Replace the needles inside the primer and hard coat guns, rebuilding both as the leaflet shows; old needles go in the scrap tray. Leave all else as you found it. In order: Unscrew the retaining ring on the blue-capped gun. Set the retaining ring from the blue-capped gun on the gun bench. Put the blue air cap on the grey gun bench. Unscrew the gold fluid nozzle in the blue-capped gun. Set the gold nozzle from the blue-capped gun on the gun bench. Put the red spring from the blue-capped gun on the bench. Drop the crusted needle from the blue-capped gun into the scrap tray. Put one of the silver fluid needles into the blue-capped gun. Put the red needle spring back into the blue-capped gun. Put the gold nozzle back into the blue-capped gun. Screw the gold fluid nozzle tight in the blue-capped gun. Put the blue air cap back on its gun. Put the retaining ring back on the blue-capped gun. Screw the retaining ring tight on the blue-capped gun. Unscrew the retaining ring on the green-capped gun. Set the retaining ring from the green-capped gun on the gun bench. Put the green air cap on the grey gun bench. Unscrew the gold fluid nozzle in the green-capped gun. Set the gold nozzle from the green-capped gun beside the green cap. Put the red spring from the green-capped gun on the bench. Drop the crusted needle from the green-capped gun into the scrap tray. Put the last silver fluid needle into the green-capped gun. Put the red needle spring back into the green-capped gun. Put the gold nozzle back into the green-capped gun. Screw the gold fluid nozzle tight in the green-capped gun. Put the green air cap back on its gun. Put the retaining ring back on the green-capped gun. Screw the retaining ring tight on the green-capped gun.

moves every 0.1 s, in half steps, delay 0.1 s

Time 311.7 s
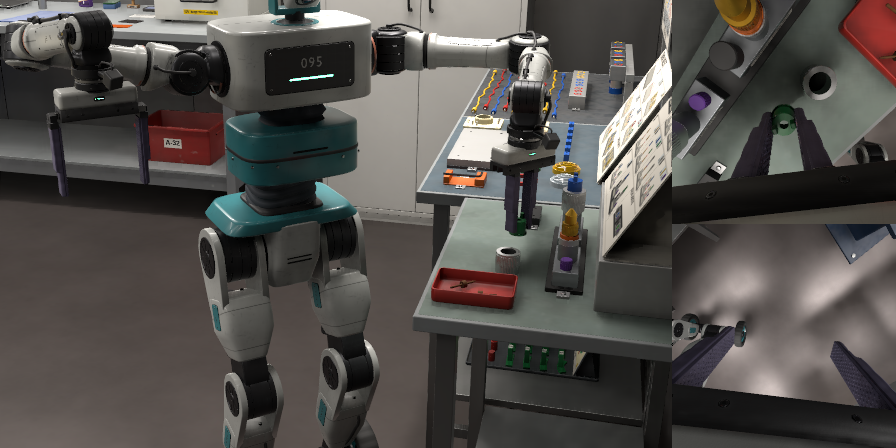C522 R401638630500600500411500455128e357588688 L593676682500600500419500441028e606606757

L535426460502466500500
L542430454500466500500
L547438449500466498500
L550448446500464498500e473470441
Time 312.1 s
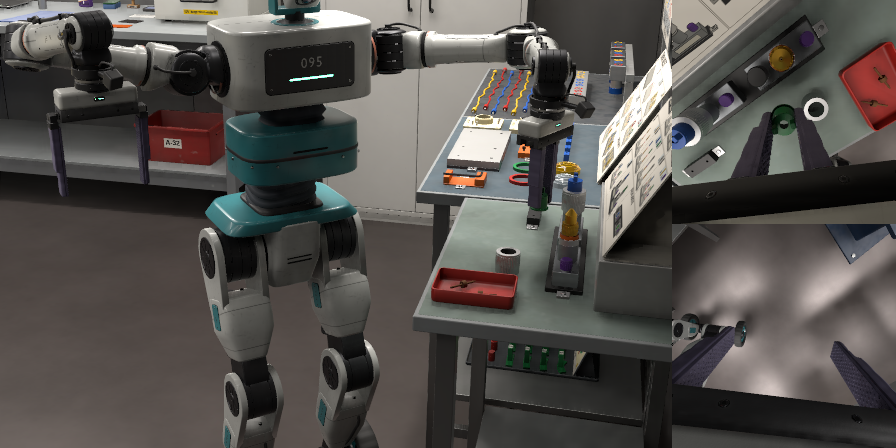C522 R401638630500600500411500455128e357588688 L602660673499600500437500422028e602601747

L552458444500466498500
L543480452500472498500
L532504465500478498500
L520510481
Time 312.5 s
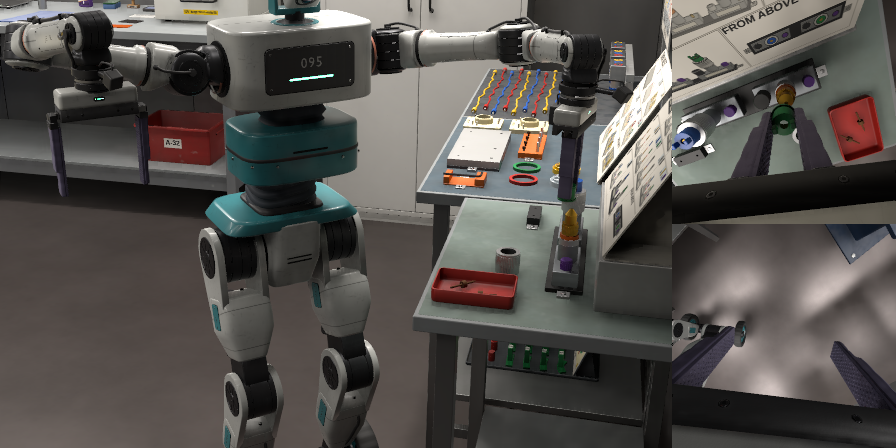C522 R401638630500600500411500455128e357588688 L611655662499600501456500410028e595598735

hold
hold
hold
L500510500
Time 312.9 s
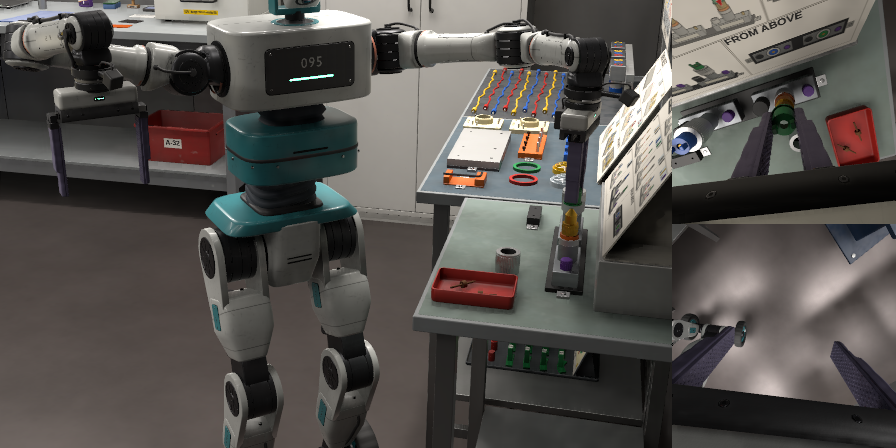C522 R401638630500600500411500455128e357588688 L612656662500600500457500410028e595598734

L500518498500498500500
L500530498
L498538500
L500538500
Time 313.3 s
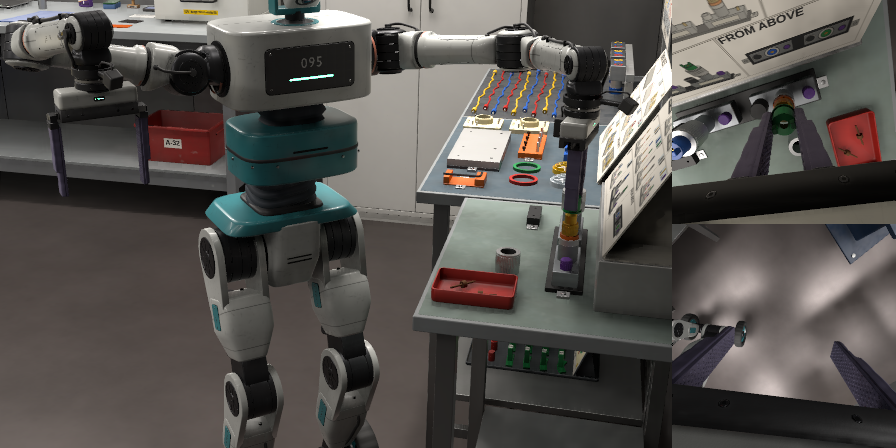C522 R401638630500600500411500455128e357588688 L612662661500600500458500409028e595601734

L500526500
L500514500
hold
hold
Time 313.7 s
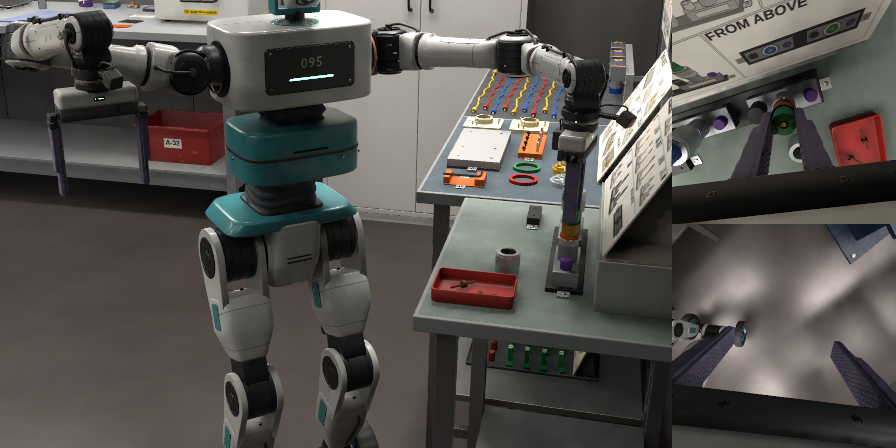C522 R401638630500600500411500455128e357588688 L611666661500600500458500409028e596603735

L500500500500500500520
hold
hold
hold
hold
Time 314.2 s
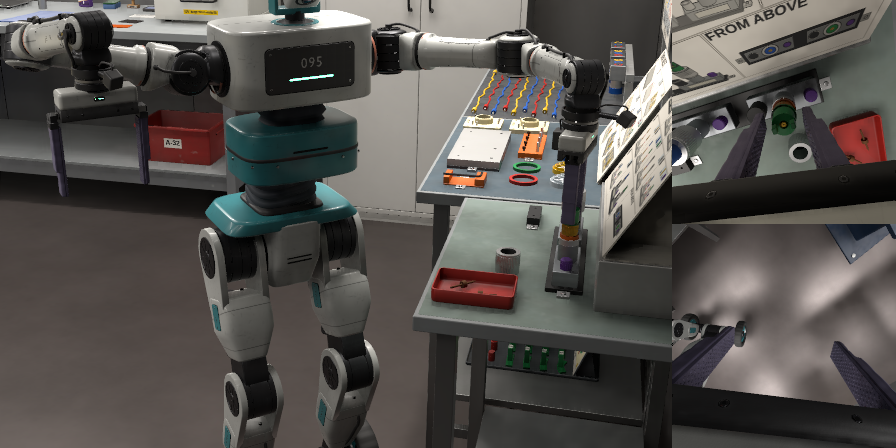C522 R401638630500600500411500455128e357588688 L611666661500600500458500409048e596603735

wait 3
L500488500
L500474500
L500458500
L496452501500498500516
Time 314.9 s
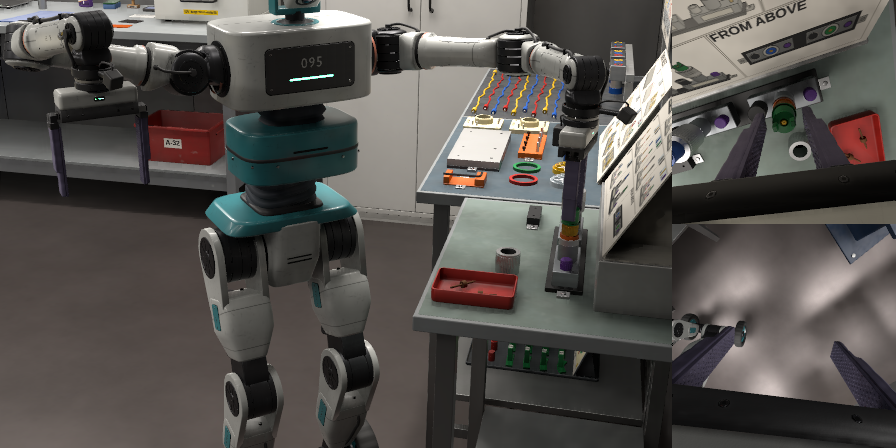C522 R401638630500600500411500455128e357588688 L612662661500600500458500409048e595601734

L479450505500486500500e500470508
L458456513500474500500
L441480519500468500500
L431508520500466500500
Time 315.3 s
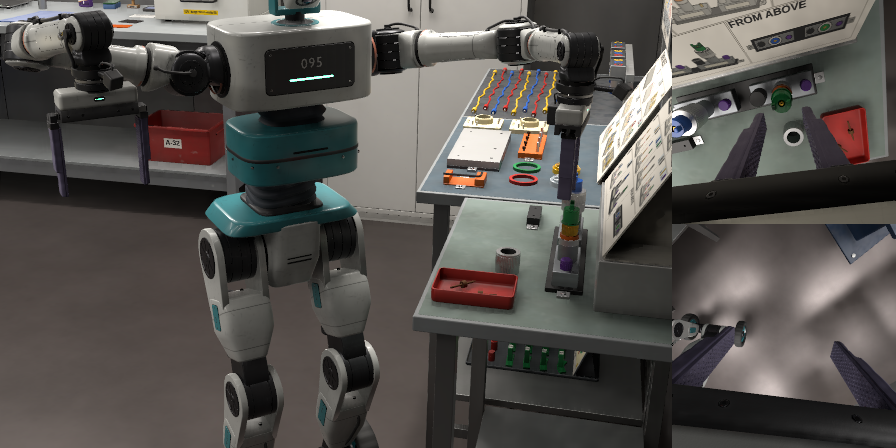C522 R401638630500600500411500455128e357588688 L605652663500600499470500405056e597596738

L433534519500466502500
L438550518500466502500
L446560516500466502500
L457568511500464502500
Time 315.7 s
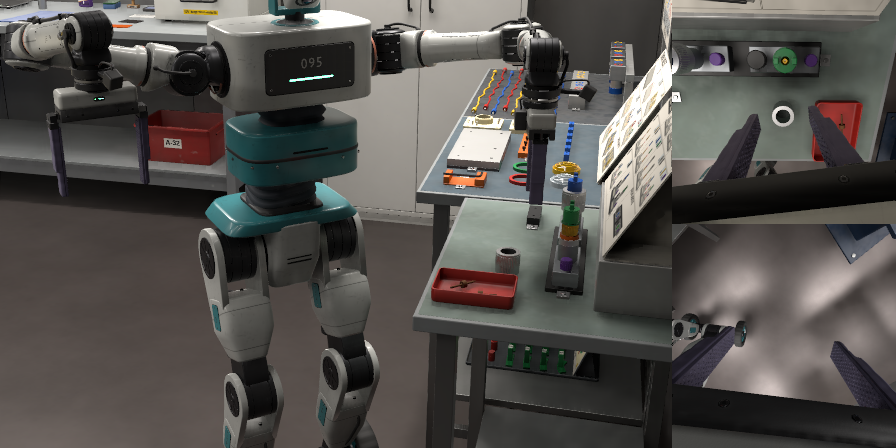C522 R401638630500600500411500455128e357588688 L591660667501600499495500400064e600600742

L469574508500464502500e505526505
L477576506500466502500e502524500
L486566503500472500500
L495554503500478500500
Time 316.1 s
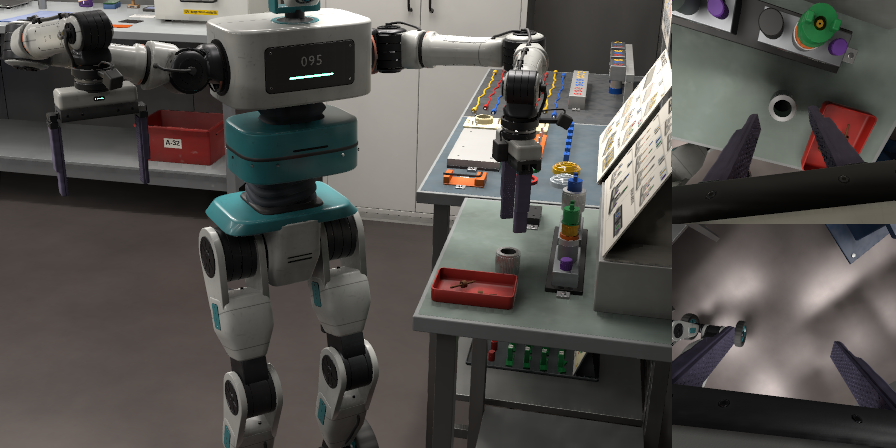C522 R401638630500600500411500455128e357588688 L585676669500600500522500402064e600606742

L498528500
hold
hold
hold
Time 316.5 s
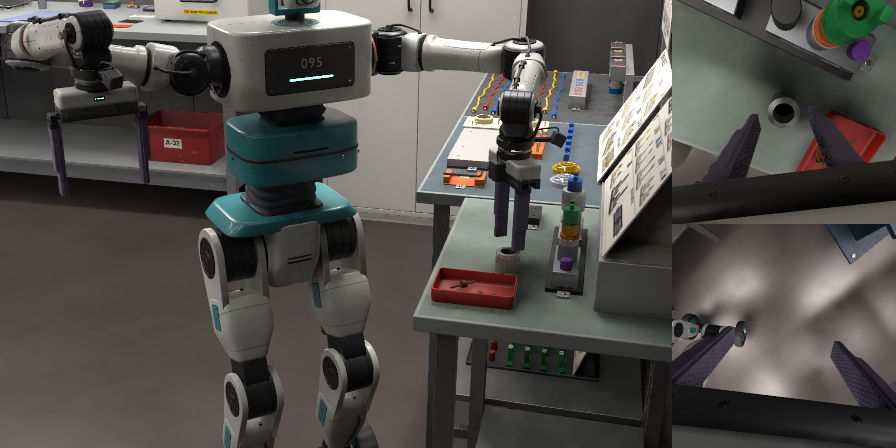C522 R401638630500600500411500455128e357588688 L584681669500600500528500404064e600608742

L502512500
L502526500500498500500
L502542500
L500550500
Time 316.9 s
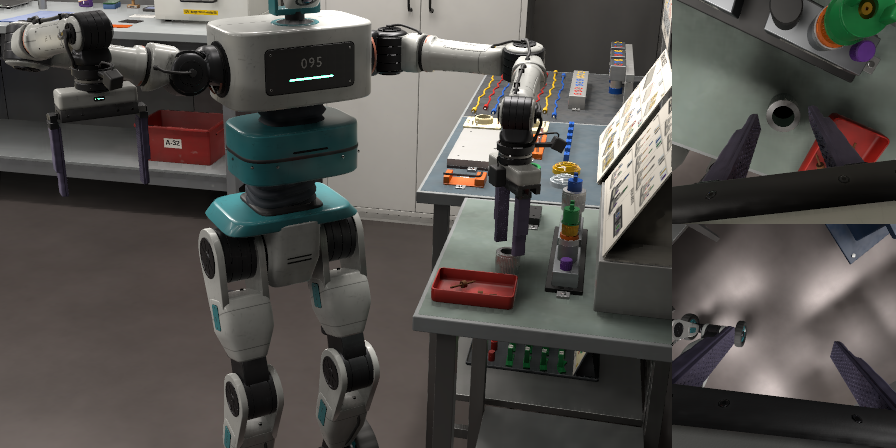C522 R401638630500600500411500455128e357588688 L585686669500600500529500404064e600610742

L500542500
L500526500
L500512500
hold
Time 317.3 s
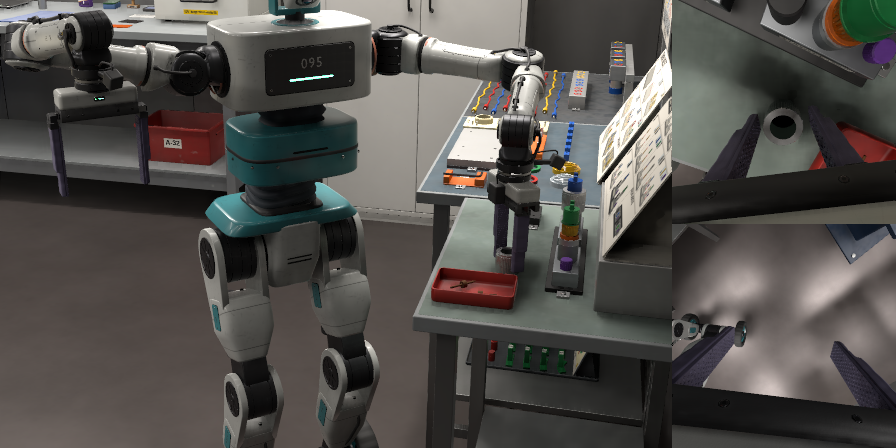C522 R401638630500600500411500455128e357588688 L585693669500600500529500404064e600613742

hold
L500498500500500500460
L500498500500500500460
L500500500500500500460
hold
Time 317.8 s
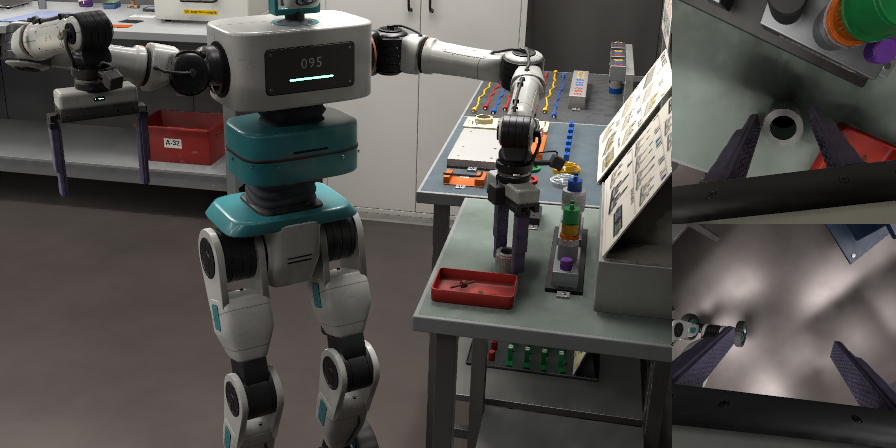C522 R401638630500600500411500455128e357588688 L585693669500600500529500404064e600613742

hold
L500500500500500500460
L500500500500500500490
L500500500500500500490
L500500500500500500490
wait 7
L500492500
L500480500500498500500
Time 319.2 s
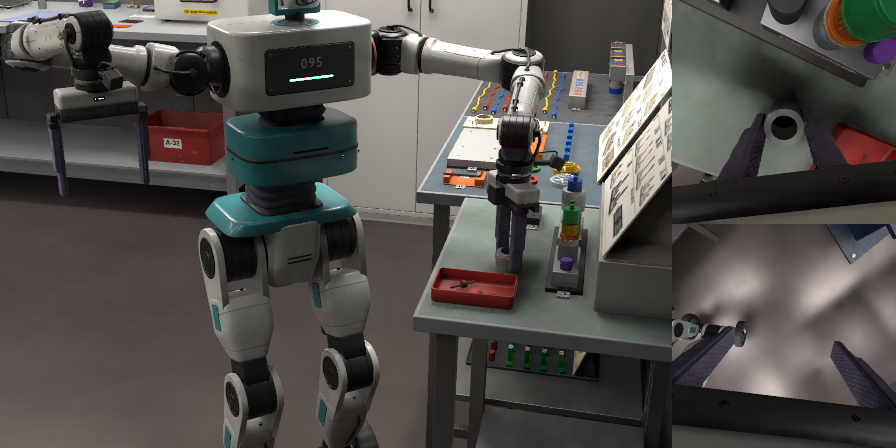C522 R401638630500600500411500455128e357588688 L585693669500600500529500404046e600613742

L500452500500488500500e503474503
L502426500500476502500e503464505
L508410498500468500500e500458502
L514408497500464500500
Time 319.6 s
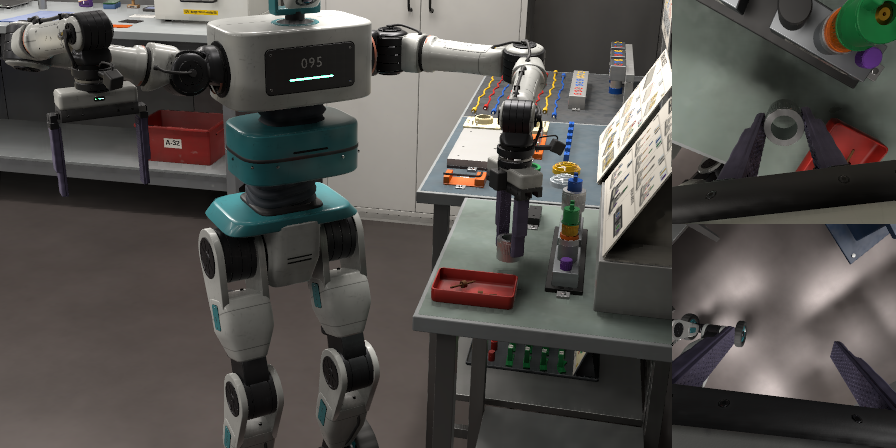C522 R401638630500600500411500455128e357588688 L585680669500600500541500409046e600606743

L521408495500464500500
L531410492500466500500
L545420489500466500500
L556430484500466500500
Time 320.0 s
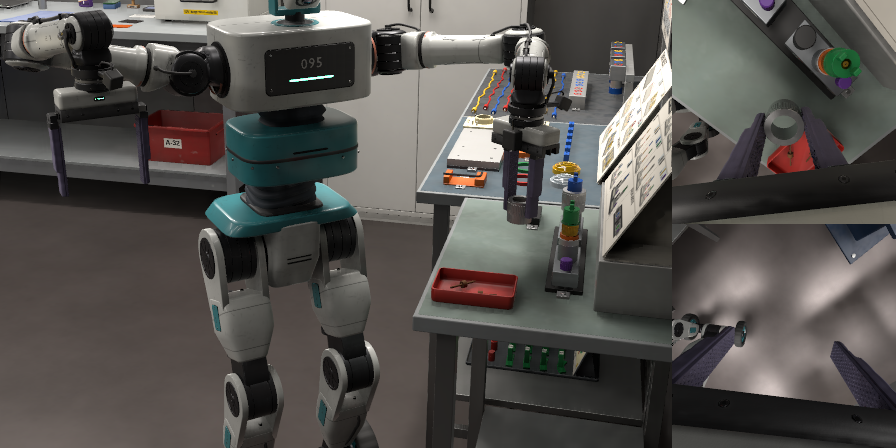C522 R401638630500600500411500455128e357588688 L591661668500600499564499423046e599599742

L569446480500466500500
L579466478502466500500
L571488480501470498500
L556502484500478498500
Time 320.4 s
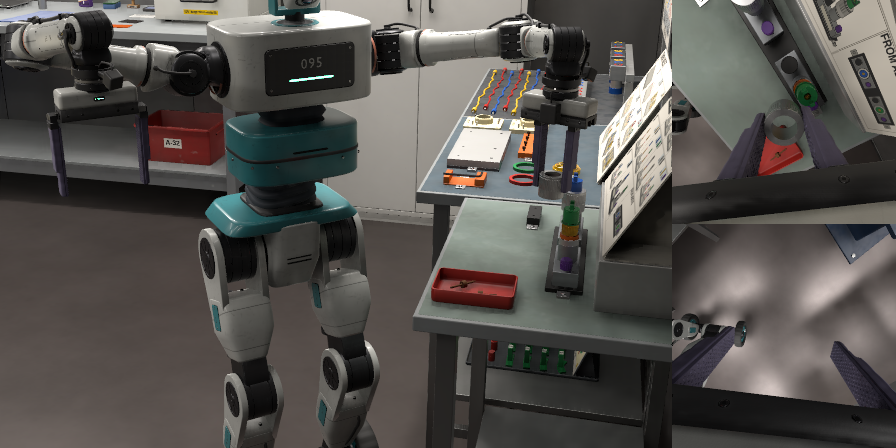C522 R401638630500600500411500455128e357588688 L606651663499600500581501442046e595596736

L531506490
L512502497500498498500
L502500500
hold
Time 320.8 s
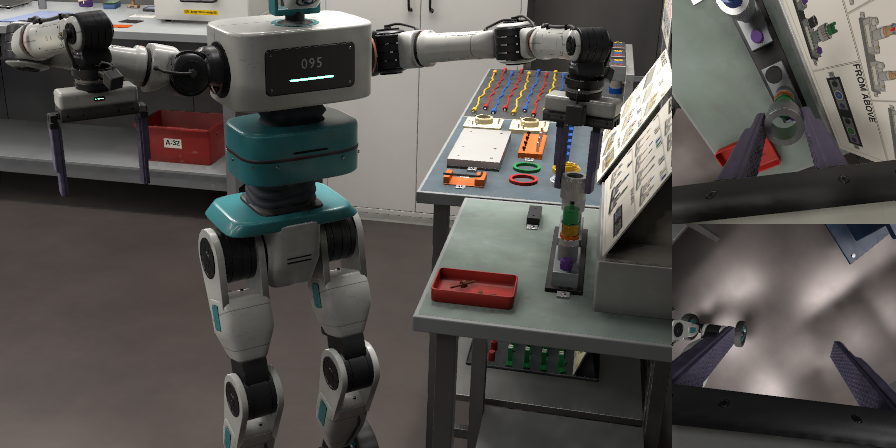C522 R401638630500600500411500455128e357588688 L612651662500600500585500448046e594596734

L500502500
L500508500e501496504
L500516500
L498526499
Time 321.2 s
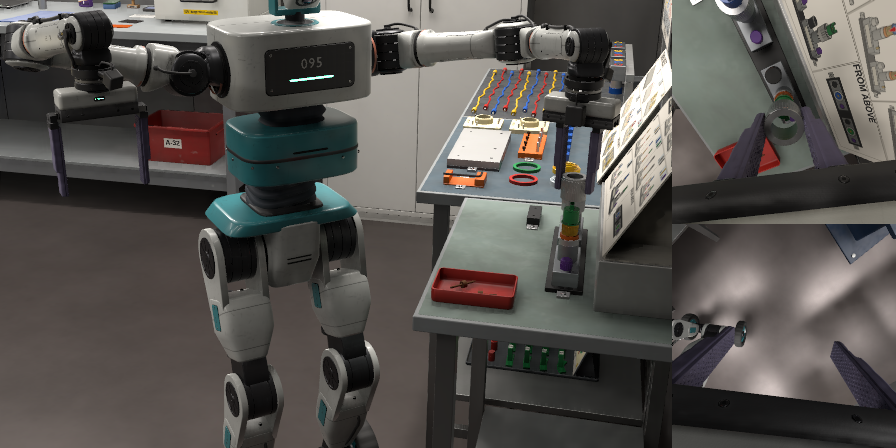C522 R401638630500600500411500455128e357588688 L612652662500600500585500448046e594596734

L498536499
L500538500
L500538500
L500538500
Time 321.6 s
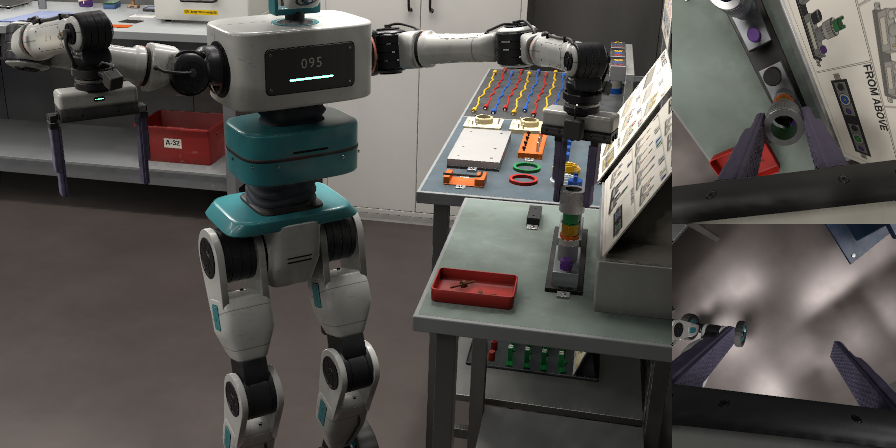C522 R401638630500600500411500455128e357588688 L612660662500600500585500448046e595600734

L500538500
L502540500
L500538500
L500530500
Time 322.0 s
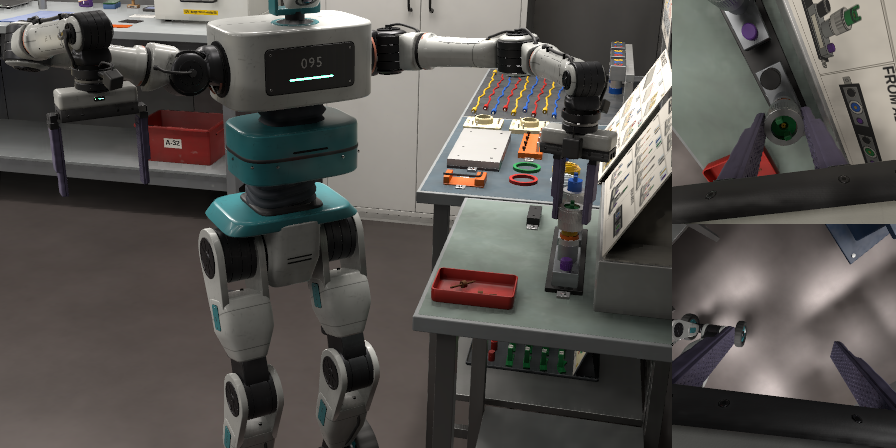C522 R401638630500600500411500455128e357588688 L612669662500600500585500448046e596604735

L500520500
hold
hold
hold
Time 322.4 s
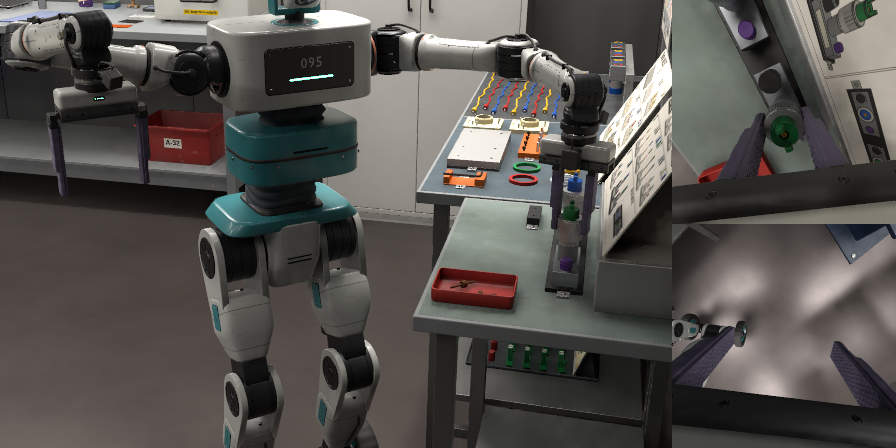C522 R401638630500600500411500455128e357588688 L612672662500600500585500448046e596605735

L500504498500544500500
L500504498500588500500e499498504
L500504498500604500500
L500504498500606500500
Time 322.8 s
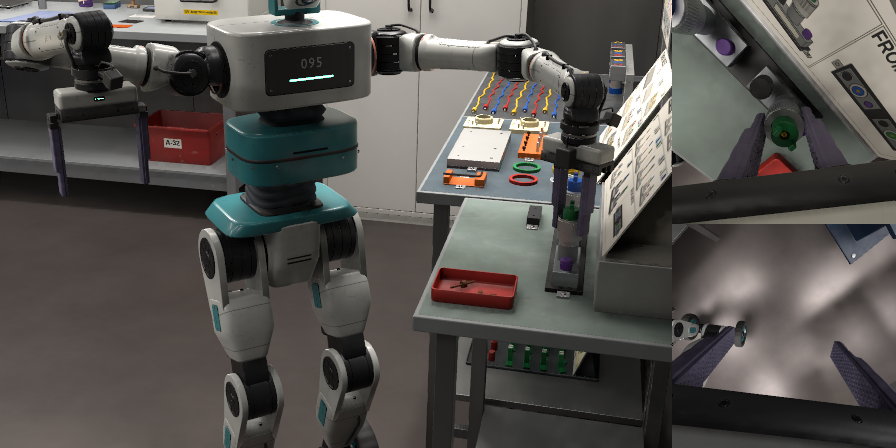C522 R401638630500600500411500455128e357588688 L612672662500600500549500413046e596605735

L500504500500606500500
L500504500500606500500e500498500
L500504500500608500500
L500504500498608500500
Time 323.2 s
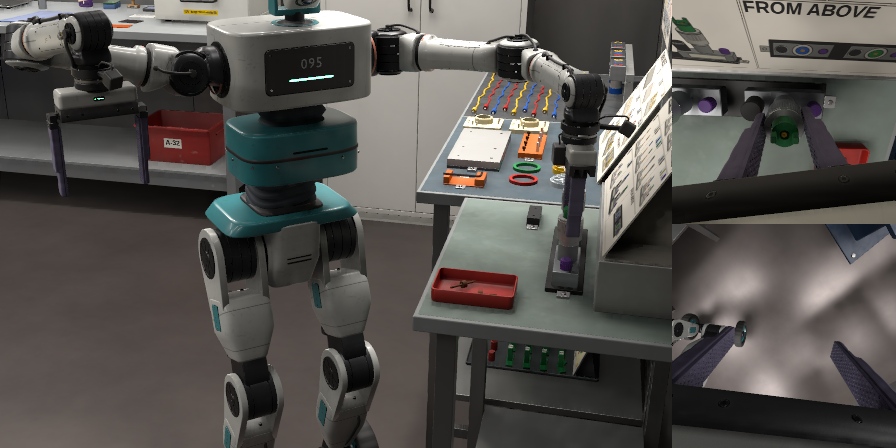C522 R401638630500600500411500455128e357588688 L612672661500600500472500404046e596605735

L500504500498606500500
L500504500498606500500e502502501
L500504500498606500500
L500504500498606500500
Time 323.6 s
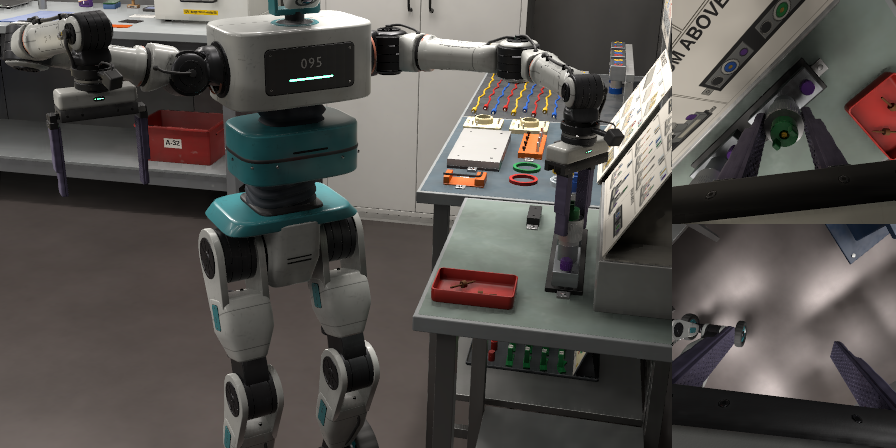C522 R401638630500600500411500455128e357588688 L612672661500600500412500453046e596606735

L500504500500606500500e500498502
L500504502500606500500
L500504502498606500500
L500504502500604500500
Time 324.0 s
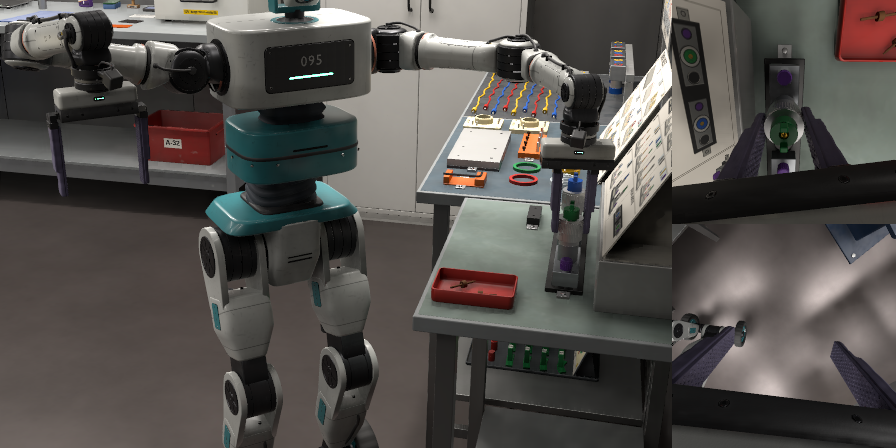C522 R401638630500600500411500455128e357588688 L611672661500600500405500531046e596606735

L500504502500604500500
Re500500502 L502504501500606500500e500498502
L502504501500606500500
L502504501500604498500
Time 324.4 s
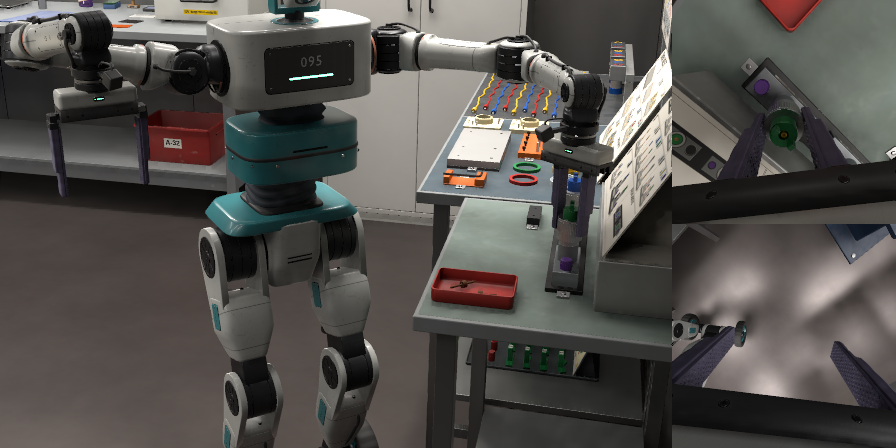C522 R401638630500600500411500455128e357588688 L611672661500600500455500589046e596606735

L502504501500604498500
L502504500500606498500e500496502
L502504500500606498500
L502504500500604500500
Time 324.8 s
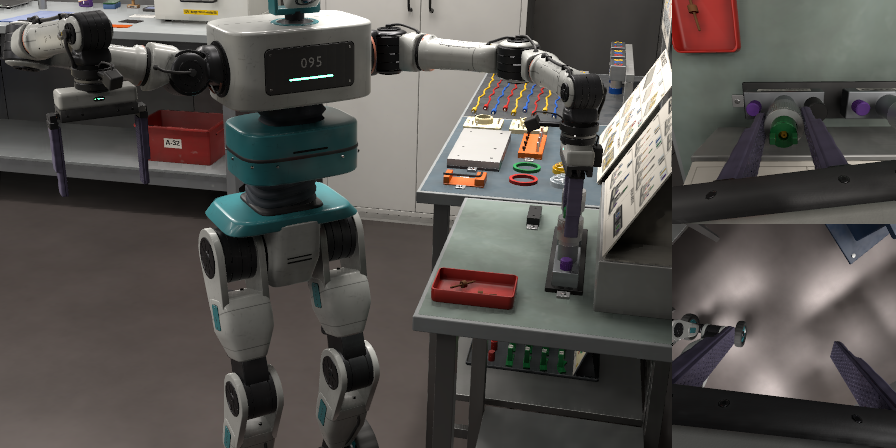C522 R401638630500600500411500455128e357588688 L611672662500600500532500595046e596606735

L502504500498604500500
L502506500498598500510
L502506500500562500500
hold
